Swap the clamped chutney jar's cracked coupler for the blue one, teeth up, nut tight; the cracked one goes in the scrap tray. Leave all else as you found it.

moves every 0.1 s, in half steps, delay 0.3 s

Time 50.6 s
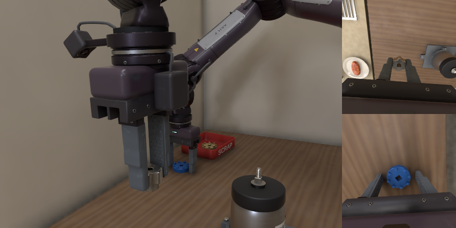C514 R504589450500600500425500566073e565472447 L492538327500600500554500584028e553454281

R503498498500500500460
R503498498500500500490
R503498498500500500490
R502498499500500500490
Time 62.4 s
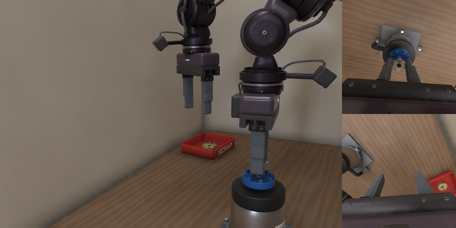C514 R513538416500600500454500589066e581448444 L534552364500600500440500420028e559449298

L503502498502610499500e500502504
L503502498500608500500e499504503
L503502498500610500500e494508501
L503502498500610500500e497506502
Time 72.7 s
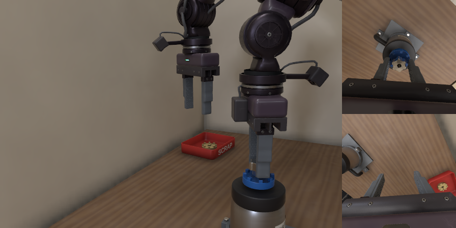C514 R513538416500600500454500589066e581448444 L534553364500600500517500401041e551462294

L502500499500388500500e500502504
L503500498500388500500e498506504
L502498496500386500500e500500504
L502498496500386500500e499502503
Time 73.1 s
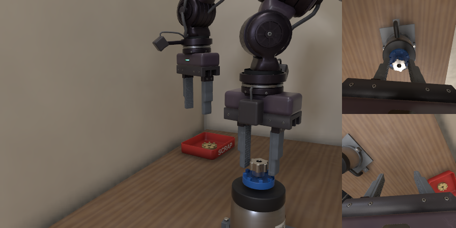C514 R513538416500600500454500589066e581448444 L534553364500600500586500449041e551462294

L503498498500388500500e499504503
L503498498502396499460e503496505
L502498499500436500500
L501500497500478500500
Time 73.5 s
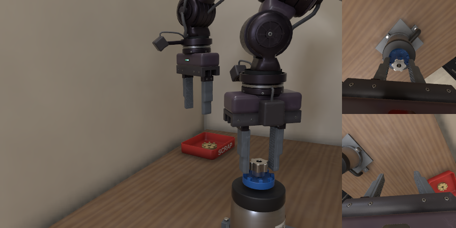C514 R513538416500600500454500589066e581448444 L534553364500600500594500534041e550462294

L503500498
hold
hold
L503498498500510500500
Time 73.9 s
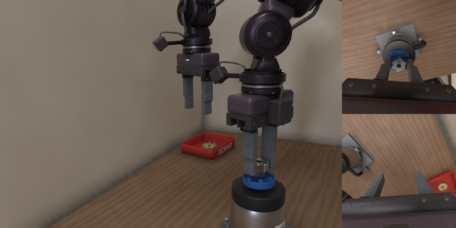C514 R513538416500600500454500589066e581448444 L534553364500600500580500560028e550462294

L503498498500550500500e511482510
L503498498500592500500
L503498498500608500500
L503498498500612500500e522468513
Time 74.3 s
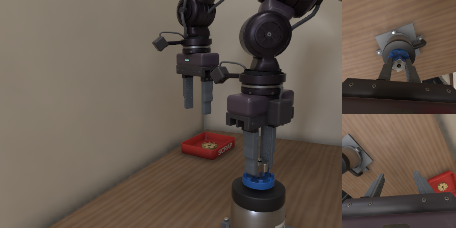C514 R513538416500600500454500589066e581448444 L534553364500600500589500545028e551460294

L503498498501612502500
L503498498501612502500
L503498498500612500500
L503498498500614500500e514484512
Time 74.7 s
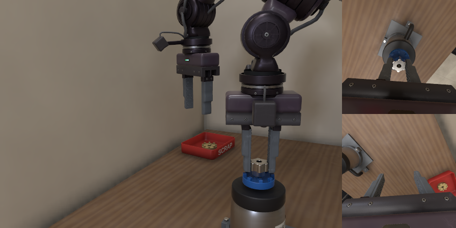C514 R513538416500600500454500589066e581448444 L534553364500600500593500462028e556453296

L503498498501614502500e506496506
L503498498501612502500e499504503
L502498499500612500500e496506500
L502498499500612500500e496506500
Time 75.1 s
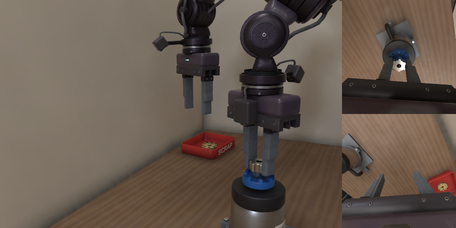C514 R513538416500600500454500589066e581448444 L534553364500600500530500405028e559449298

L502498499501612502500e502500503
L502498499500612500500e502498503
L502498499500612500500e498502501
L502498499503614501500e497504499
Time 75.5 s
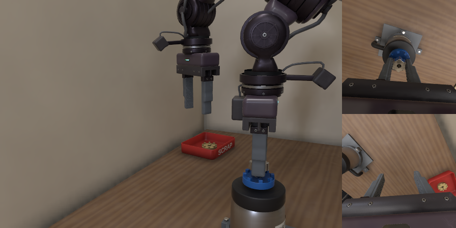C514 R513538416500600500454500589066e581448444 L534553364500600500446500416028e559450298

L502498499502612499500e496506500
L502498499500612500500e496506500
L504498500500612500500e499502503
L504498500502614499500e502500503
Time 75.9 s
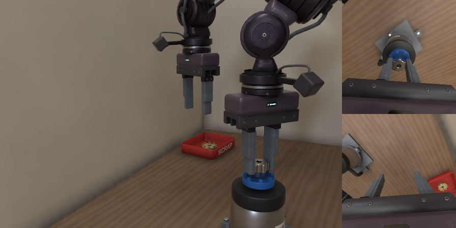C514 R513538416500600500454500589066e581448444 L534553364500600500401500487028e559450298

L504498500502614499500e499502503
L504498500500612500500e496506500
L504498500500612500500e496506500
L503498498500606500500e498504501
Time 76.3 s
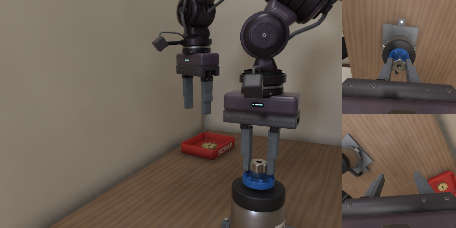C514 R513538416500600500454500589066e581448444 L534553364500600500426500567028e559449298

L503498498500566500500
hold
hold
hold
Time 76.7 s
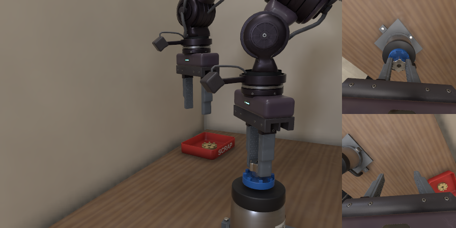C514 R513538416500600500454500589066e581448444 L534553364500600500488500599028e559450298

L503498498500500500513
hold
hold
hold
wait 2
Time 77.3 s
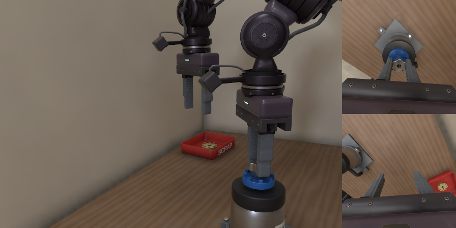C514 R513538416500600500454500589066e581448444 L534553364500600500489500599039e559450298

L502500499500474500500
L503500498500428500500
L503498498500396500500
L501498497500388500500
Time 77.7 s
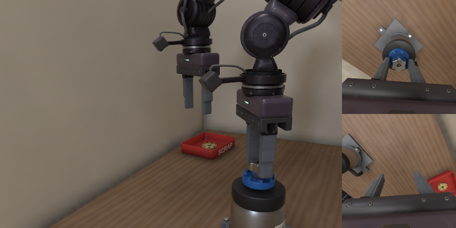C514 R513538416500600500454500589066e581448444 L534553364500600500481500598041e558450298

L501498497501388502500
L503500498501388502500
L503500498500388500500
L503498498500388500500
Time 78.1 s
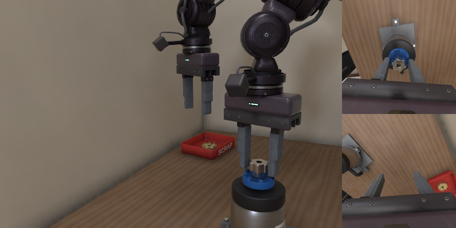C514 R513538416500600500454500589066e581448444 L534553364500600500415500552041e553457295

L502498499500388500500e493516500
L502500496500388500500e502496503
L503498498500388500500e502498503
L503498498500388500500e499504503
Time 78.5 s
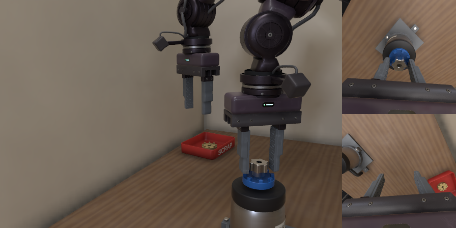C514 R513538416500600500454500589066e581448444 L534553364500600500405500468041e550463294

L502500499500388500500e502500503
L501498497500388500500e499504503
L503498498500388500500e499502503
L503500498500388500500e502498503
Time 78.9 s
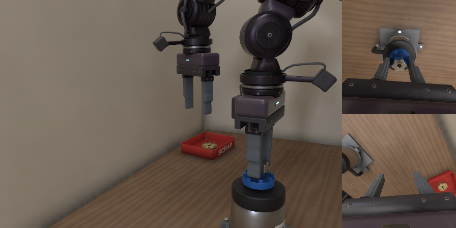C514 R513538416500600500454500589066e581448444 L534553364500600500463500407041e551462294

L503500498500386500500e499504503
L503498498500386500500e499502503
L501498497500388500500e500500504
L502498496500388500500e500502504
